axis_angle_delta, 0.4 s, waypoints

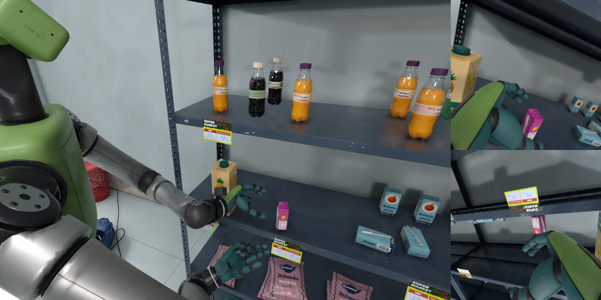R 518 -162 54, 65 -47 60, 71 64 -28, 66, tips 15 6 124, 24 87 125, 6 87 125, -10 40 66, -21 39 59. L 579 -54 147, 84 -35 -42, -47 -84 -25, 78, tips 15 0 125, 24 -93 125, 6 -94 125, -10 -40 66, -21 -39 59. Camera 221 -589 634, 37 83 -43, 91 -41 -1

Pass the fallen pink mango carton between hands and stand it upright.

done
